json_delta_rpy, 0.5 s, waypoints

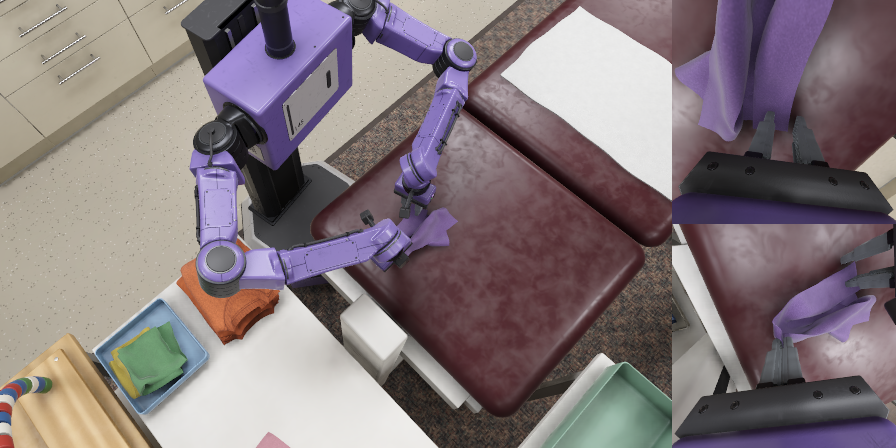R 484 -147 841, 4 26 -97, 17 95 26, 3. L 434 16 786, 4 0 -100, -100 -8 -4, 28. Base. Camera 654 -547 2024, -26 30 -92, 80 60 -4

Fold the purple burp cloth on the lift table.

{"right": {"position": {"x": 0.1, "y": 0.1, "z": 0.0}, "grip": 0.06}, "left": {"position": {"x": 5.4, "y": 0.3, "z": -6.0}, "rotation": {"roll": 0.0, "pitch": 0.4, "yaw": 0.0}, "grip": 0.18}}
